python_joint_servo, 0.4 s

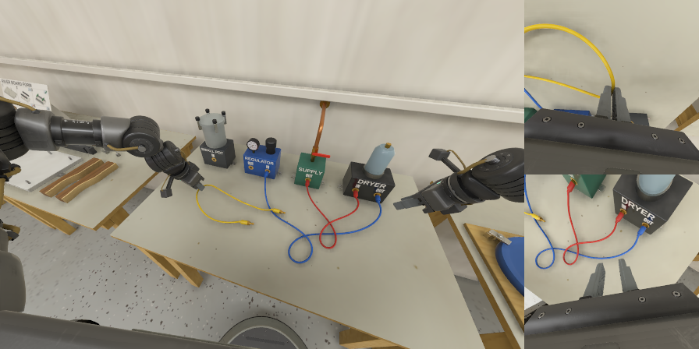R joints 120 68 -112 128 -65 1 -63, 473 -354 1031, 36 24 -90, 56 -83 0, 26. L joints 108 47 -124 111 -50 -8 -55, 556 300 927, 31 -15 -94, 44 90 0, 5. Torso joints 732. Base. Camera 132 9 1432, 71 8 -70, 11 -99 0
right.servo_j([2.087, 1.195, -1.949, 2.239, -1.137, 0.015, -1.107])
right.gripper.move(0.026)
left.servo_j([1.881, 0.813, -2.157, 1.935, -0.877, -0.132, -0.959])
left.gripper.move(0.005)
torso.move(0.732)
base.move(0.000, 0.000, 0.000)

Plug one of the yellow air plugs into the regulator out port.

right.servo_j([2.087, 1.194, -1.949, 2.238, -1.138, 0.016, -1.107])
left.servo_j([1.793, 0.980, -2.149, 1.858, -0.834, -0.125, -1.199])
left.gripper.move(0.000)
